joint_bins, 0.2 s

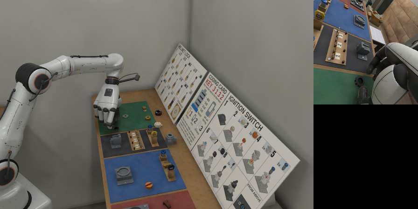R joints -2 31 74 -73 141 97, 570 -67 19, -3 -2 -100, -87 -50 4, 21, tips 24 37 155, 24 96 156, 9 61 105, -14 57 94, -30 55 85. Torso joints 329. Base. Camera -207 -997 800, 66 57 -49, 64 -76 -1

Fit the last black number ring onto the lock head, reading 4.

130 129 131 134 119 134 39 128 128 128 128 128 128 128 128 128 128 128 128 128 128 128 128 128 128 128
